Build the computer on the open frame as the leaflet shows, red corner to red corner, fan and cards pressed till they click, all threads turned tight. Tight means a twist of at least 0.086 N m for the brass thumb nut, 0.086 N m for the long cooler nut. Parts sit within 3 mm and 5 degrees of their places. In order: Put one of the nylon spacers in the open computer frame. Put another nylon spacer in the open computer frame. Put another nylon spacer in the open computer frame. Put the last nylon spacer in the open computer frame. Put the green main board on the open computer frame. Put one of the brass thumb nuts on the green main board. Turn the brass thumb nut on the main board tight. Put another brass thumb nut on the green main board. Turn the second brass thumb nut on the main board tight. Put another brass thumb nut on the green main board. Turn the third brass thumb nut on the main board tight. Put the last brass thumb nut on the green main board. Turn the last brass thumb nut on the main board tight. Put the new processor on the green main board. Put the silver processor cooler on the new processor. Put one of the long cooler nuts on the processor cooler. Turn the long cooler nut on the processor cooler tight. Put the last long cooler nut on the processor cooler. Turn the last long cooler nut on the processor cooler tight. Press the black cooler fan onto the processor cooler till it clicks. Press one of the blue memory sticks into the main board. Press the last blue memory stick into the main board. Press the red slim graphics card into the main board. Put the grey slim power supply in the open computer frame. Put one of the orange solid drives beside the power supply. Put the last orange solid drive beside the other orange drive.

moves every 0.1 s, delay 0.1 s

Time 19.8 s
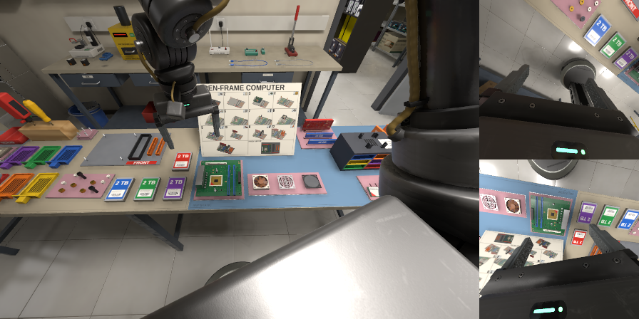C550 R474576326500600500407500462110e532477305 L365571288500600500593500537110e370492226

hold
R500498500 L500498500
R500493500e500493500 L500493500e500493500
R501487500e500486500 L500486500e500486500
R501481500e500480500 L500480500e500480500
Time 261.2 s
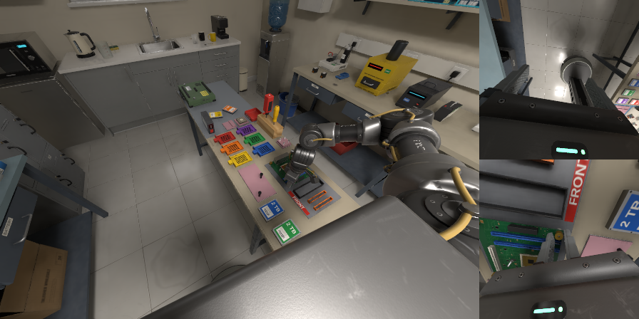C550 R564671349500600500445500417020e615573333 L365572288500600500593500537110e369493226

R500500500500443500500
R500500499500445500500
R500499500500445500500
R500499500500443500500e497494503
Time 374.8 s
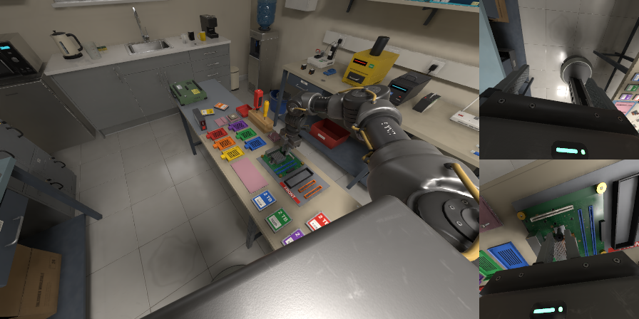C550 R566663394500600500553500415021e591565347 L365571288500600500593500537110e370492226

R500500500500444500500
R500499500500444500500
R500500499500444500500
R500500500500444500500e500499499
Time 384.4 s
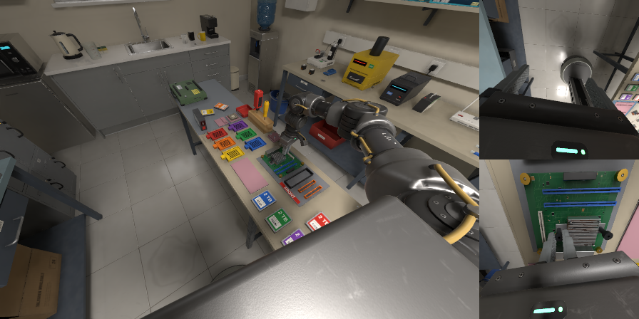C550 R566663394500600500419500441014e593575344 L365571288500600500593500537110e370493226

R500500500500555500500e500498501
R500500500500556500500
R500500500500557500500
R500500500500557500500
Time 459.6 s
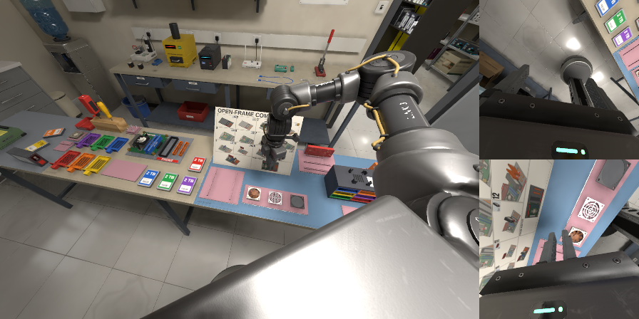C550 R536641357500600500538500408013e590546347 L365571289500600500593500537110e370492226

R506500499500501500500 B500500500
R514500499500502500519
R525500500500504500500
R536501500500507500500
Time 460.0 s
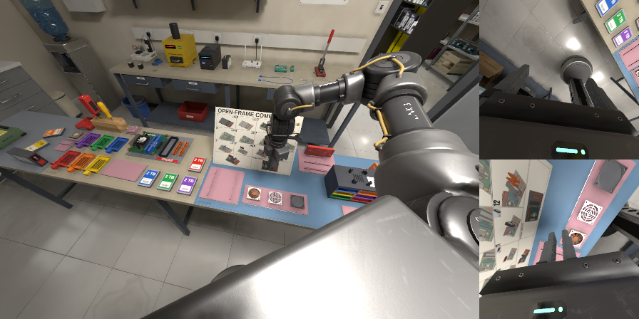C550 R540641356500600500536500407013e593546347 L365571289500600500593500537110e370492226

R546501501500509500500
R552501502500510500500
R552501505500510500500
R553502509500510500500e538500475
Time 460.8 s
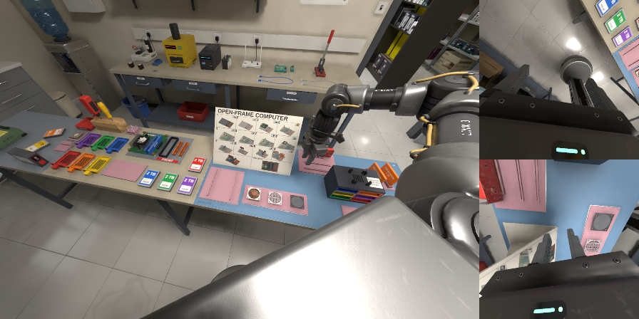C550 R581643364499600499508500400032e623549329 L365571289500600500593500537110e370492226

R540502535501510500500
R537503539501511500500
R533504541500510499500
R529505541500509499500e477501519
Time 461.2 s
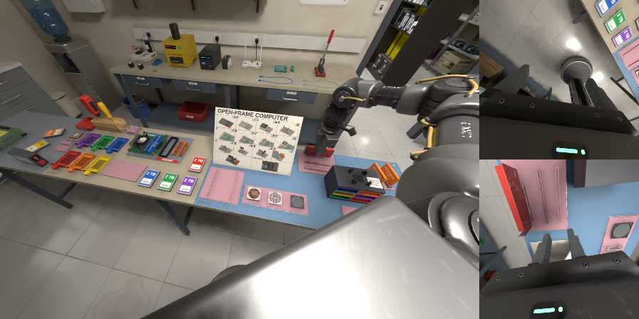C550 R598644379499600500492500400032e624551328 L365571289500600500593500537110e370492226

R525510538501508499500
R522514535501507499500
R518519527501506500500
R512521520501504500500
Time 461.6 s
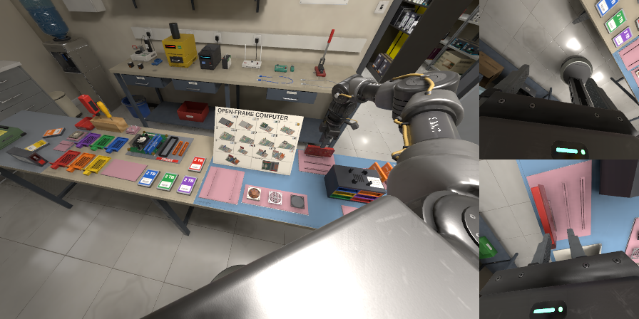C550 R609648394500600500481499402032e613553336 L365570289500600500593500537110e370492226

R507518512500503499500
R503511507
R501505503
R500501501501500500500
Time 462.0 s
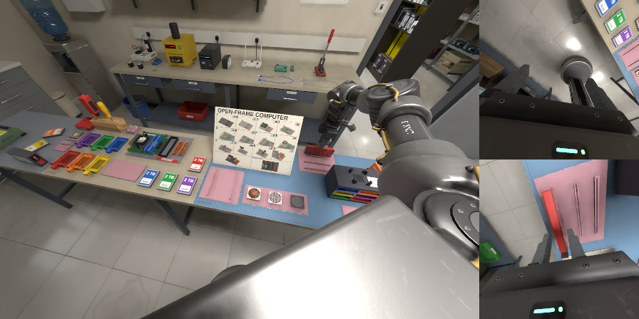C550 R612654399500600499478499403032e604560342 L365571289500600500593500537110e370492226

hold
hold
hold
hold
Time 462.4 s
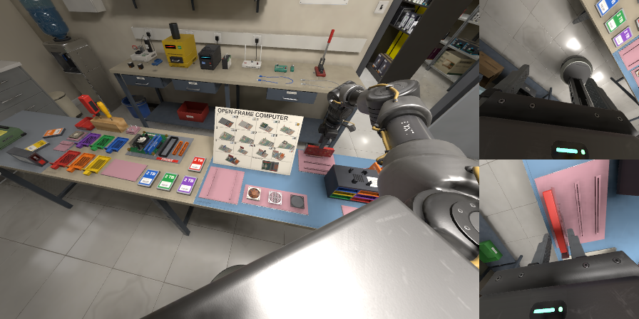C550 R612654399500600500478500403032e604560342 L365570289500600500593500537110e370492226

hold
hold
R500500499
hold
hold
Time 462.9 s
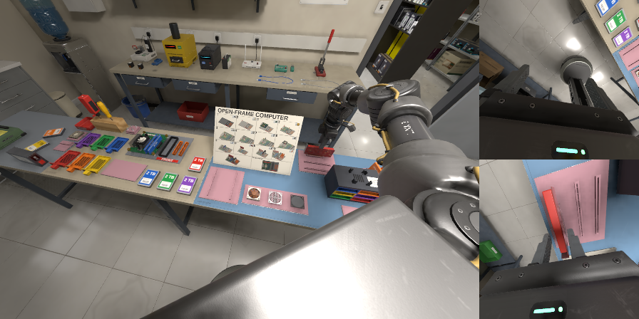C550 R612654399500600500478500403032e604560342 L365571289500600500593500537110e370492226

R499502500
R499504500
R499507501500499500500
R499511501
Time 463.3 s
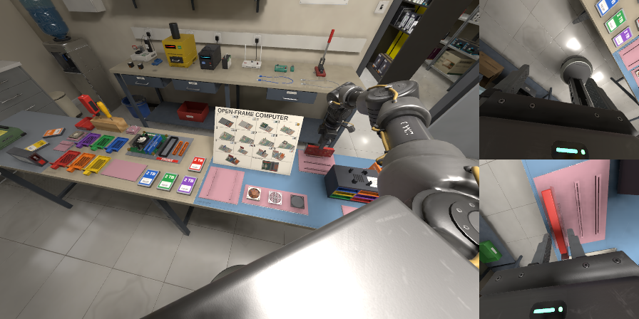C550 R612656399500600500478500403032e604561342 L365571289500600500593500537110e370492226

R499513500
R500513500
R500509501500499500500
R500506500
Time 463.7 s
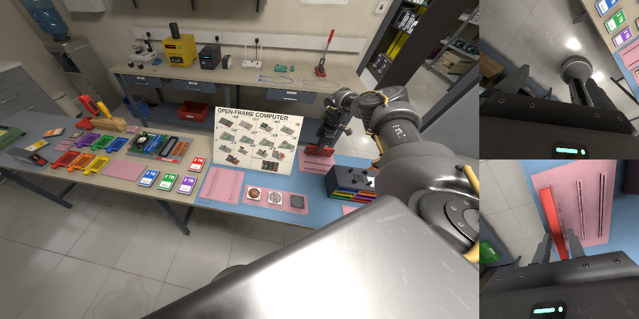C550 R612661399500600500479500402032e602565342 L365571289500600500593500537110e370492226

hold
hold
hold
R500500500500500500468
hold
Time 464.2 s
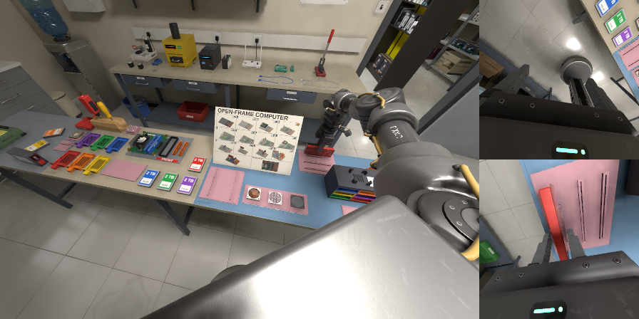C550 R612662399500600500479500402032e601566343 L365571289500600500593500537110e370492226

hold
hold
hold
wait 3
R500479500
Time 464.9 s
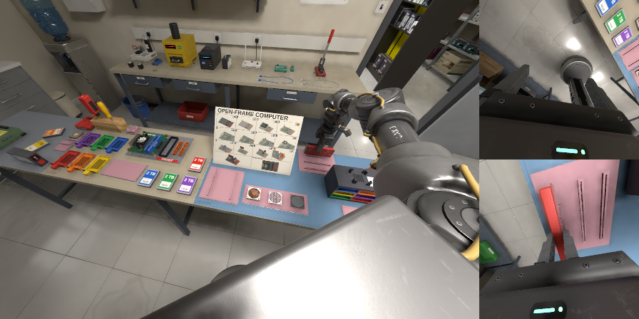C550 R612662399500600500479500402017e601566343 L365571289500600500593500537110e370492226

R500458499
R499448496
R497452490
R494457485
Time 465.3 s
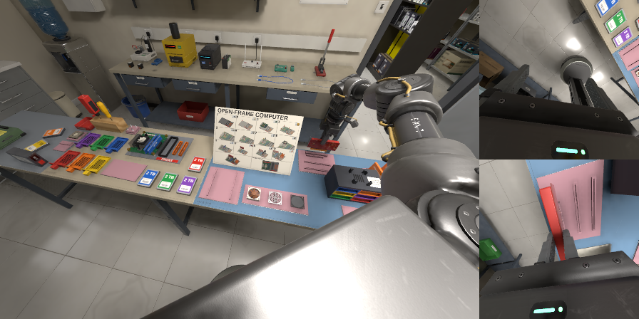C550 R611646398500600500479500402017e606556340 L365571289500600500593500537110e370492226

R491463480
R489470474
R487475468
R485482463500501500500e527492477
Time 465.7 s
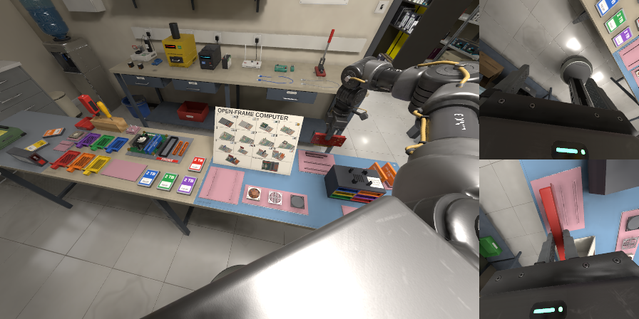C550 R607631388500600500479500402017e618546332 L365571289500600500593500537110e370492226

R482488459e525495477
R478494456499502501500e523500478
R476498455499502501500e517502482
R471499458499503501500e512499487
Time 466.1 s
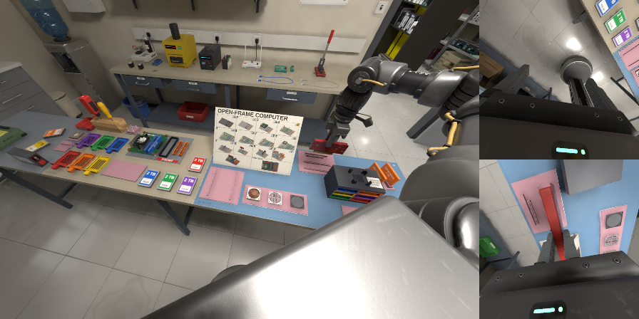C550 R599627371500600501477501403017e629545323 L365571289500600500593500537110e370492226

R466500461499504500500e503495496
R460500465499505500500
R456501470499505501500
R452502477499505501500
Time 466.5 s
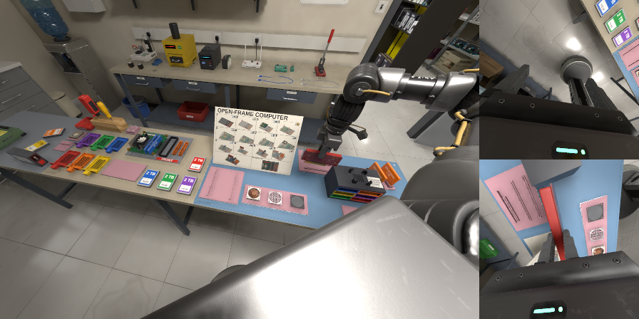C550 R584626356500600501471501404017e631543320 L365570289500600500593500537110e370492226

R450502482499506500500
R448503487499506500500e462489531
R447503491499506501500e459489530
R446503495499506501500e454491530
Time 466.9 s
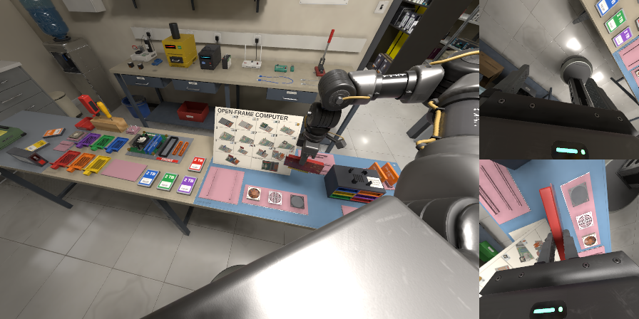C550 R563628349500600500463501407017e620540330 L365571289500600500593500537110e370492226

R447503498500506500500
R452502501500506500500
R460502503500505501500
R472502504500504501500
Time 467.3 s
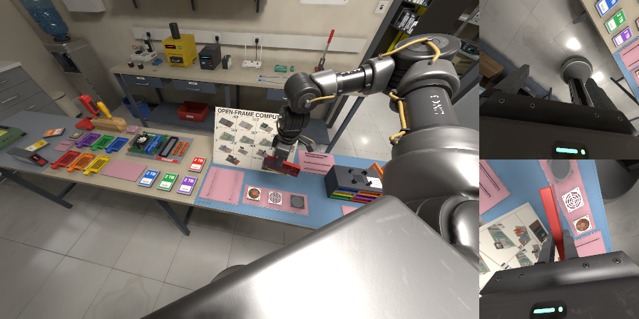C550 R542629349500600500455500411017e600537342 L365571289500600500593500537110e370492226

R483501503
R493500501
hold
hold
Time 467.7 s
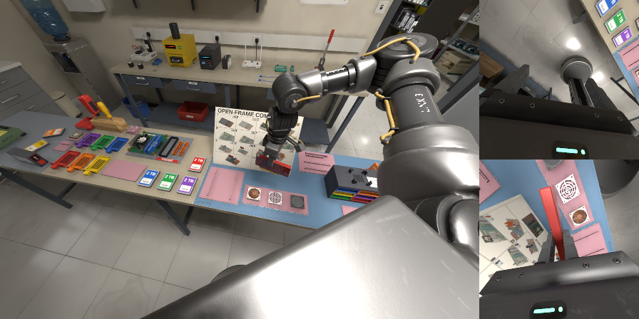C550 R536630350500600500453500412017e592538346 L365571289500600500593500537110e370492226

hold
R500499500
B504500506
B512500516
B521501528
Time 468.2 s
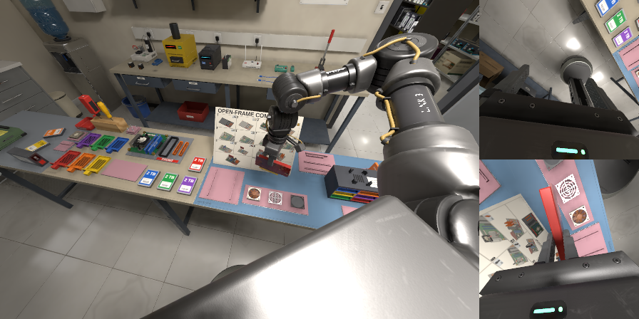C550 R536630350500600500453500412017e591538346 L365571289500600500593500537110e370492226

L496502502 B530501539
R495501503 B537501547
B544502555
L499501500 B549503565
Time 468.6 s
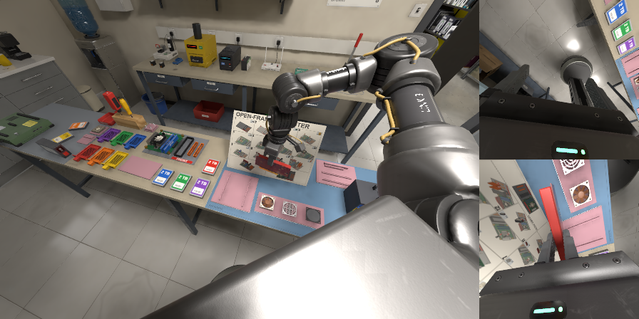C550 R535630350500600500453500412017e591538346 L365571288500600500593500537110e370492226

R499499500 B554503572
B556504574
B559504577
L498500499 B561505580
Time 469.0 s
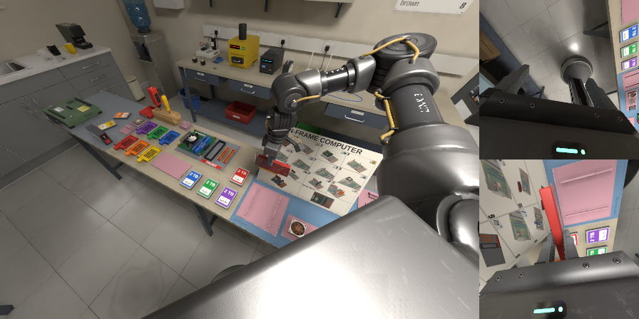C550 R535630350500600500453500412017e591538346 L365571288500600500593500537110e369492226

B559504577
R498499500 B555504573
B553504569
B550504565
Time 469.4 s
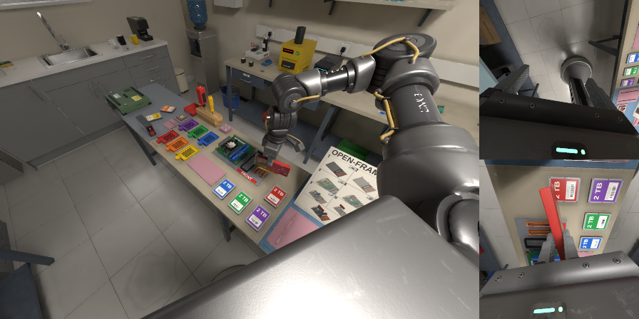C550 R535630350500600500453500412017e592538345 L365571288500600500593500537110e370492224

B543503555
R501499499 B535502545
L502499499 B529502536
B521501527
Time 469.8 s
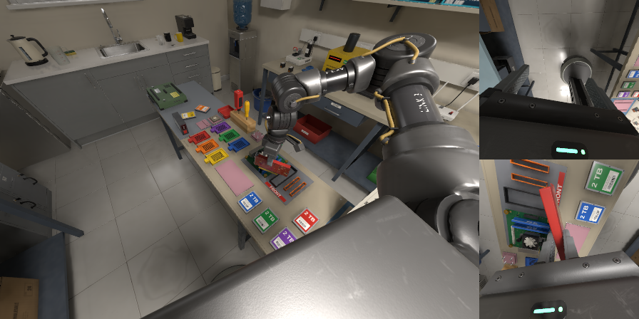C550 R535630350500600500453500412017e592538345 L365571288501600500593500537110e371492225

B512501515
R503499497 L503498498
hold
hold
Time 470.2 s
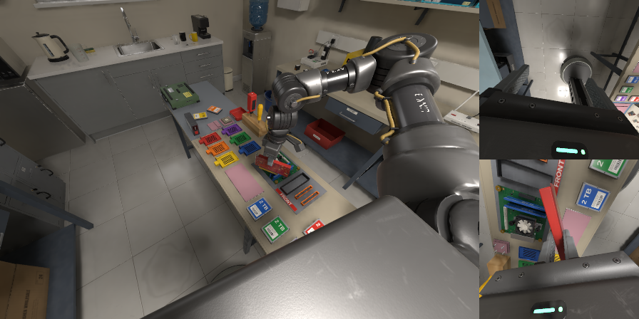C550 R536630350500600500453500412017e592538345 L365571288501600500593500537110e371492225

hold
hold
hold
hold
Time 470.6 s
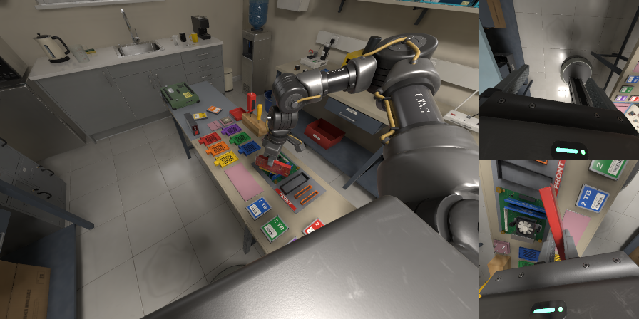C550 R535630350500600500453500412017e591538346 L365571289500600500593500537110e370492226

hold
hold
R504501504500501500500 B500500500
R507502510500503500500
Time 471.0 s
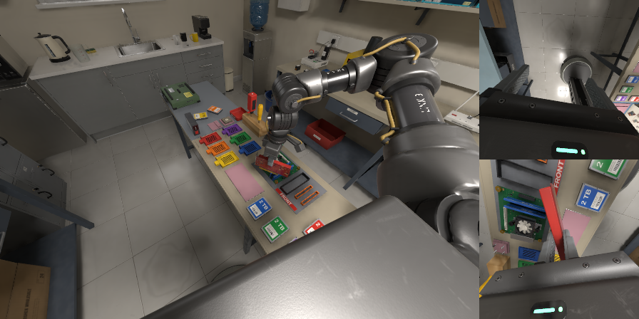C550 R536630350500600500453500412017e592538346 L365571288500600500593500537110e370492226

R513505519500507500500
R519508527500510500500
R525511535500512500500
R528512540500513500500
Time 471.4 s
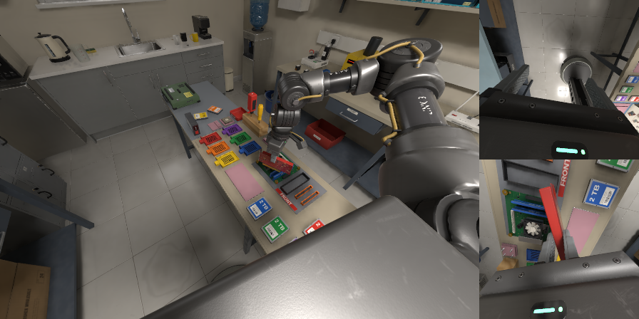C550 R541632357500600500445500416017e596540345 L365571288500600500593500537110e370492226

R529512541501514500500
R528512540501514499500e504505499
R527514539500513499500
R525515538500512500500
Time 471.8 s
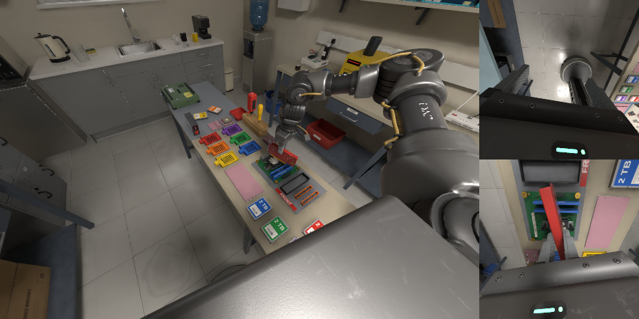C550 R553638374500600500429500429017e599544343 L365571288500600500593500537110e370492226

R523519533501511500500
R519522528501510500500
R514524519501507500500
R509523513501505499500
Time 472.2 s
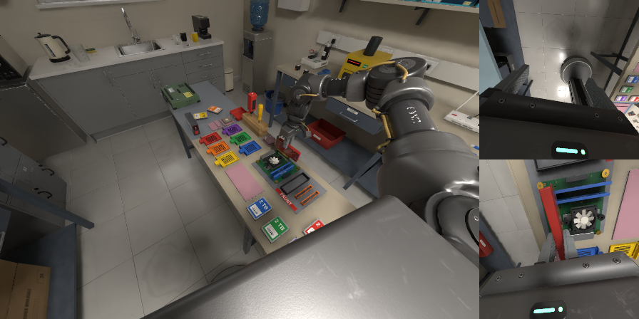C550 R563646389500600500419499442017e597549345 L365571288500600500593500537110e370492226

R504517507
R501511503500501500500
R500505500
hold
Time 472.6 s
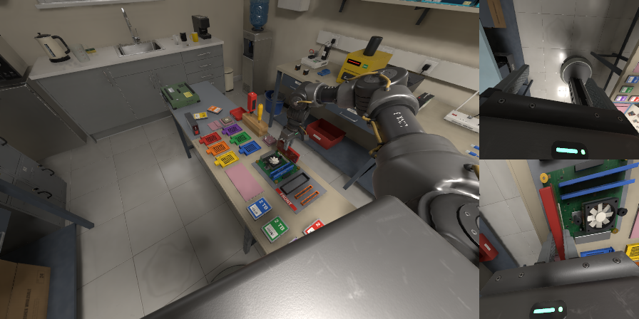C550 R566654393500600500416500446017e594555346 L365571288500600500593500537110e370492226

hold
hold
hold
hold
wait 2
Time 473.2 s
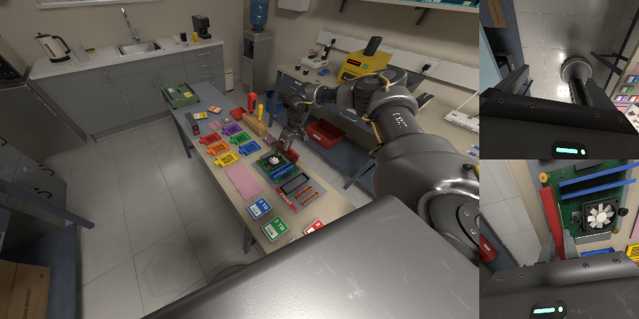C550 R566654393500600500416500446017e594555346 L365571288500600500593500537110e370492226

hold
R501499499
R503499499
R503499499
hold
R500501499
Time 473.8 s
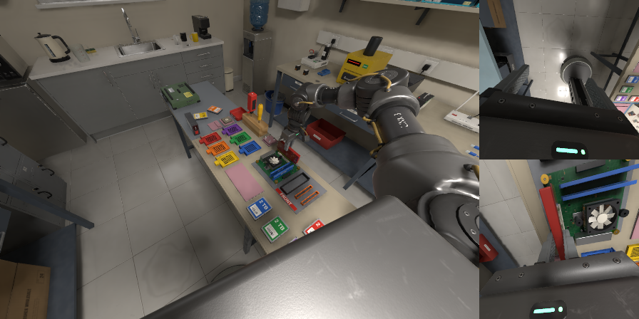C550 R567654392500600500416500446017e595555346 L365571288500600500593500537110e370492226

R500503499
R500504500
R500504500
R500504500
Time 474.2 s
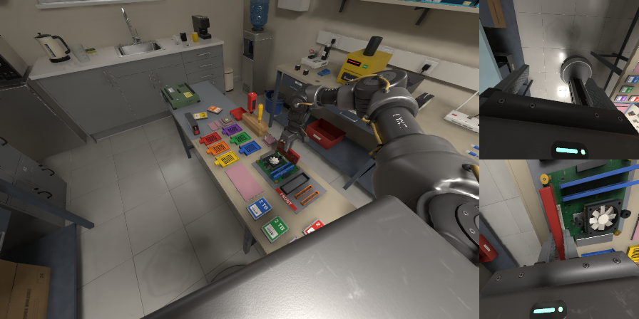C550 R567655392500600500416500446017e595556346 L365571288500600500593500537110e370492226

R500504500
R500504500
R500505499
R500504499500500500500
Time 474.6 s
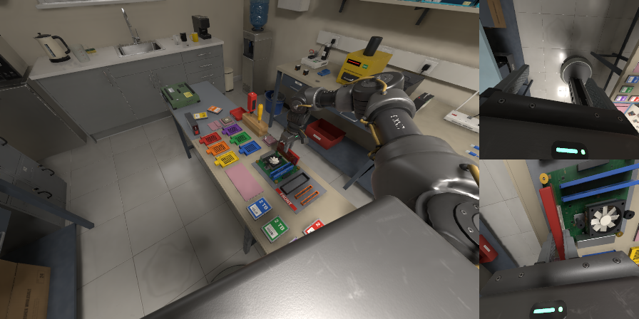C550 R567658392500600500416500446017e594557346 L365571288500600500593500537110e370492226

hold
hold
R500503500
R500505500
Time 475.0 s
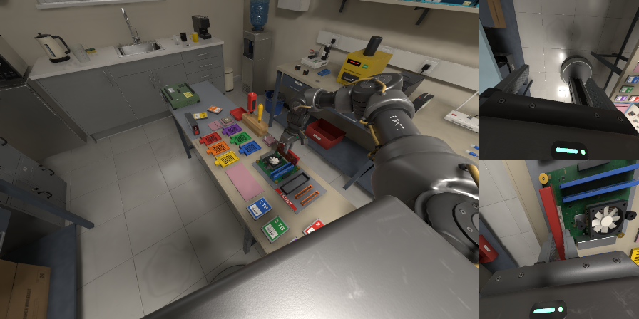C550 R567658392500600500416500446017e594558346 L365571288500600500593500537110e370492226

R500507500
R500509500
R500510500e498503501
R500511500e498503501
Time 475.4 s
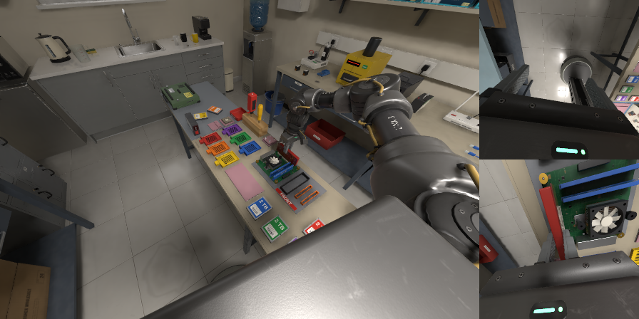C549 R567659393500600500416500446017e593559347 L365571289500600500593500537110e370492227

R500512500e499504500
hold
hold
hold
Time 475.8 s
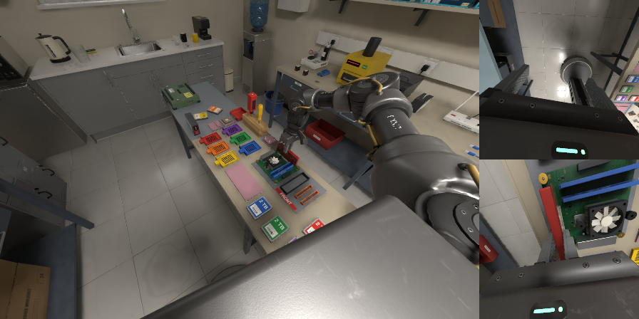C549 R567658393500600500416500446017e593558348 L365571289500600500593500537110e370492227

R500513500
R500515500
R500517500
R500518500
R500518499
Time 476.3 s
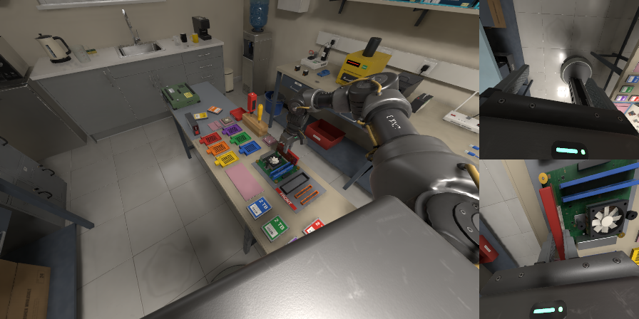C549 R567659394500600500416501446017e593558348 L365571289500600500593500537110e370492227

R500519499
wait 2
R500511499
R500504499
R500500500
R500498500
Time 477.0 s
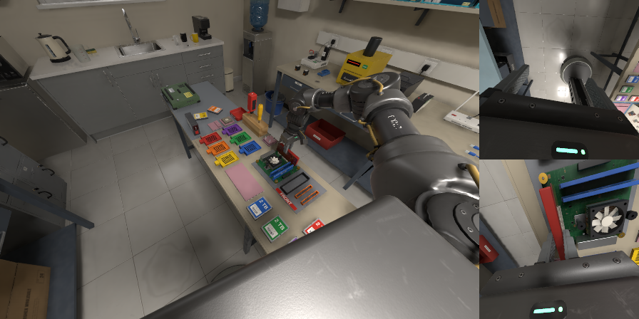C550 R567658393500600500416501446017e593558347 L365571289500600500593500537110e370492226

R500497500
hold
hold
R500499500500500500500
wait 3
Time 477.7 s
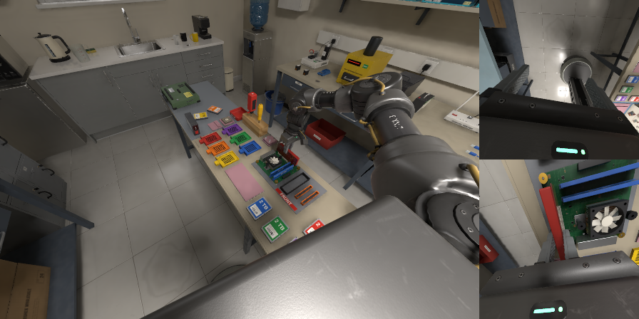C550 R567659392500600500416501446017e594558346 L365570288500600500593500537110e370492226

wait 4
R500499500500500500510
R500500500500500500509
hold
hold
hold
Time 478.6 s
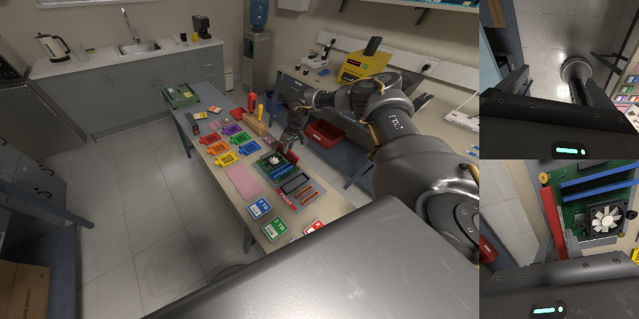C550 R567658393500600501416501446026e593558347 L365570289500600500593500537110e370492226

R501488499500499500500
R501470499500498500500
R504463499500494500500
R509469497499488500500
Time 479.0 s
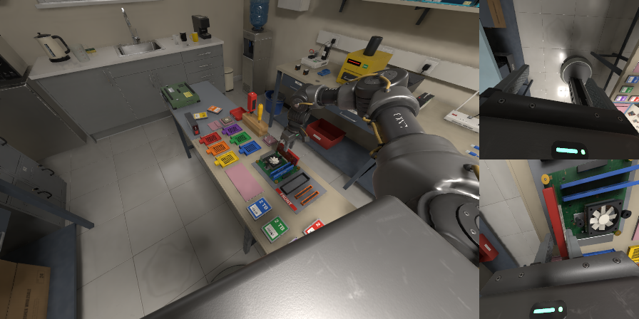C550 R567653392500600501416501445026e595554346 L365571288500600500593500537110e370492226

R515478497499480500500
R522486497500471500500
R528491497500463500500
R531493495500458500500
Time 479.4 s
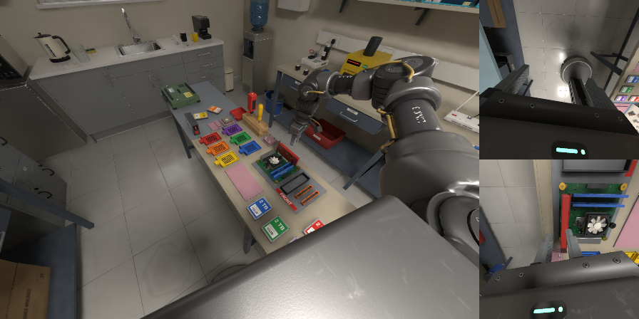C550 R573642391500600500436500424026e601547343 L365571289500600500593500537110e370492226

R532494494500456500500e522499488
R533496494500455500500e521501488
R531498495500458500500e518499489
R527498496500463500500e514501491
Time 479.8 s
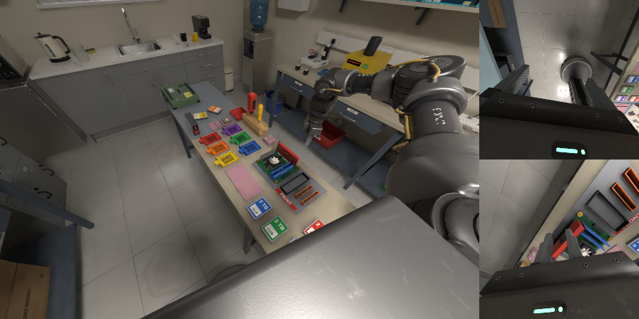C550 R587640389500600500494500400026e610546338 L365570289500600500593500537110e370492226

R520499497500472499500e511502493
R513500498500481499500e506501496
R506500499500490500500e503501498
R502499499500496500500
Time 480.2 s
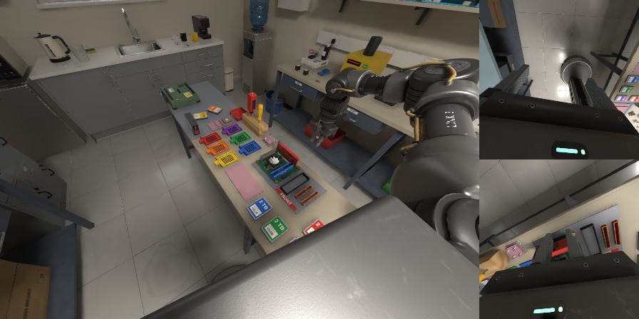C550 R596639387500600500536500407026e615546335 L365570289500600500593500537110e370492226

R500499500500499500500
R500500500
hold
hold
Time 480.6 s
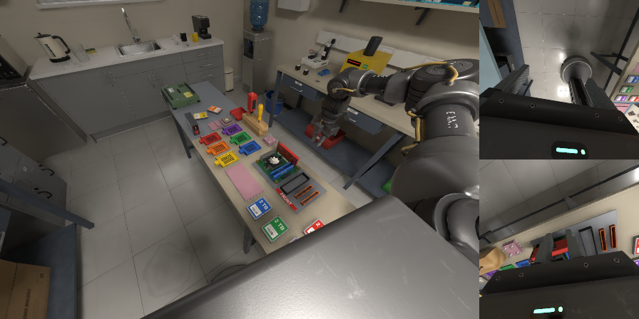C550 R596639387500600500540500408026e616546334 L365570288500600500593500537110e370492226

B499500501
B492500509
B479500523
R499498498 L500499496 B465499540
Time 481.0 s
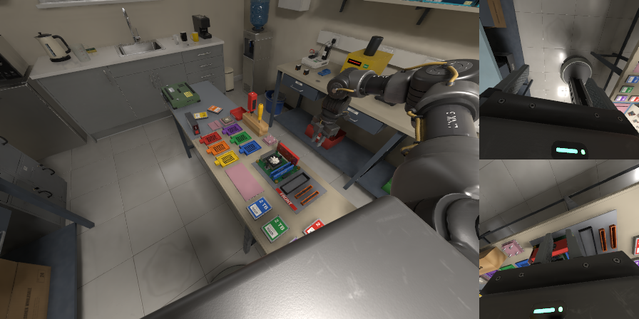C550 R596640387500600500539500408026e616546333 L365571288500600500593500537110e370492225

L500498491 B453498554
R499494494 B445497563
R499496495 L500498492 B441496566
B439496568
